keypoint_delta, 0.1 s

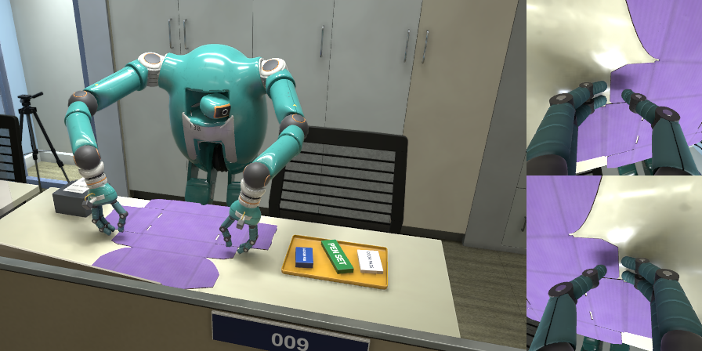R -443 732 1229, 25 97 -6, -94 26 22, 20, tips 0 -19 146, 12 18 147, -12 18 147. L -67 730 1143, -25 97 5, -94 -25 21, 20, tips 0 19 146, 12 -18 147, -12 -18 147. Base. Camera 762, 1 41 91, 100 -2 0

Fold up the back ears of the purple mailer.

R500516500500500500500500500t500499500i500500500m500500500 L500517500496499501504501499t500500500i500500500m500500500 B500500500
